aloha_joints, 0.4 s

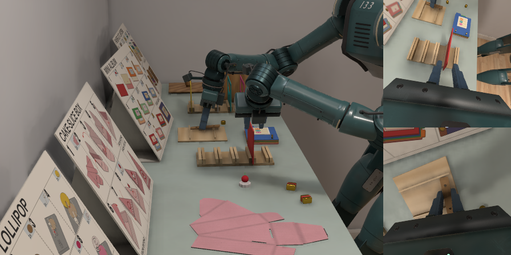R joints 49 24 -51 83 -140 92 48, 554 -158 22, 23 -3 -97, -13 -99 0, 20. L joints 30 47 -21 101 -84 89 -59, 440 204 128, -1 -70 -71, -100 1 1, 26. Torso joints 387. Base. Camera 644 1780 597, -3 -96 -29, -100 3 -2
[0.523, 0.821, -0.369, 1.762, -1.473, 1.558, -1.035, 0.24, 0.847, 0.411, -0.884, 1.448, -2.449, 1.612, 0.841, 0.18, 0.387, 0.000, 0.000, 0.000]

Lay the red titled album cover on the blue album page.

[0.522, 0.822, -0.368, 1.763, -1.473, 1.558, -1.035, 0.24, 0.856, 0.422, -0.877, 1.495, -2.436, 1.652, 0.860, 0.13, 0.387, 0.000, 0.000, 0.000]
